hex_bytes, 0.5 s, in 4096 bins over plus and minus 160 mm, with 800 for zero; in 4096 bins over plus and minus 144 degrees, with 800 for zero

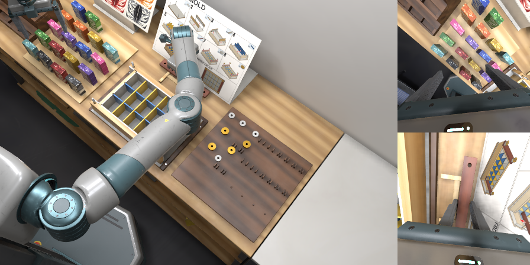R -53 1353 853, 0 100 0, 65 0 76, 38. L -558 1156 924, 0 100 -1, 98 0 21, 128. Camera 1379, 0 91 41, 100 0 0

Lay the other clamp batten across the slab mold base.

8018008008017FF7F9FFF8007FF800800800800000
